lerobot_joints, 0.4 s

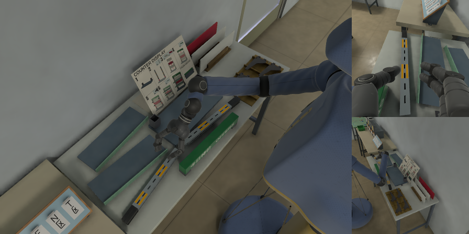R joints 37 15 -53 109 -70 -31 142, 584 262 148, 4 71 -70, 100 3 9, 48, tips 0 -36 177, 15 34 178, -15 34 178. Torso joints 839. Base. Camera 87 741 1399, 38 -43 -81, -76 -65 -1
{"j1.pos": 36.7, "j2.pos": 14.6, "j3.pos": -53.3, "j4.pos": 109.2, "j5.pos": -70.4, "j6.pos": -31.0, "j7.pos": 142.2, "grip.pos": 31, "thumb_x.pos": 0.0, "thumb_y.pos": -36.0, "thumb_z.pos": 176.7, "index_x.pos": 15.2, "index_y.pos": 34.3, "index_z.pos": 178.0, "middle_x.pos": -15.2, "middle_y.pos": 34.3, "middle_z.pos": 178.0, "t1.pos": 839.0, "forward.pos": 0.0, "left.pos": 0.0, "turn_left.pos": 0.0}

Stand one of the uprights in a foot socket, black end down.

{"j1.pos": 38.4, "j2.pos": 8.1, "j3.pos": -57.2, "j4.pos": 102.2, "j5.pos": -71.2, "j6.pos": -32.7, "j7.pos": 142.3, "grip.pos": 32, "thumb_x.pos": 0.0, "thumb_y.pos": -36.4, "thumb_z.pos": 176.8, "index_x.pos": 15.2, "index_y.pos": 34.9, "index_z.pos": 178.1, "middle_x.pos": -15.2, "middle_y.pos": 34.9, "middle_z.pos": 178.1, "t1.pos": 838.9, "forward.pos": -0.2, "left.pos": 0.1, "turn_left.pos": 0.0}
